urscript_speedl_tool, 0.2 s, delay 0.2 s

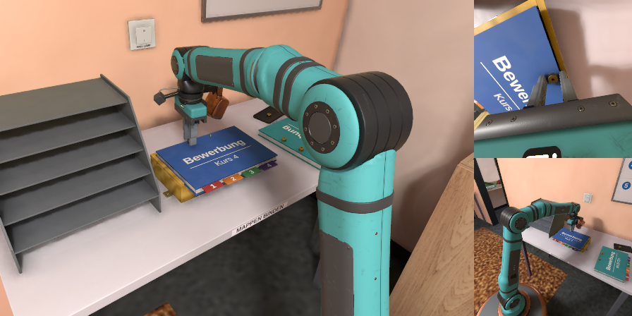R -94 546 900, 0 100 -1, -53 0 85, 26. Base. Camera 641, 4 56 83, 100 -8 0

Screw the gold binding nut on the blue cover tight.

speedl(in_tool([0.001, -0.001, 0.004, 0.02, 0.01, -2.07]), a=5)
rq_move(196)
set_base([0.000, 0.000, 0.00])
